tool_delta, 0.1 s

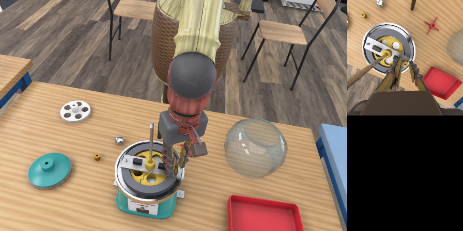R 55 536 338, 0 100 -1, 93 0 37, 24. Base. Camera 1422, 7 73 68, 100 -9 0

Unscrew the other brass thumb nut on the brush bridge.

R501501500500500500486 B500500500
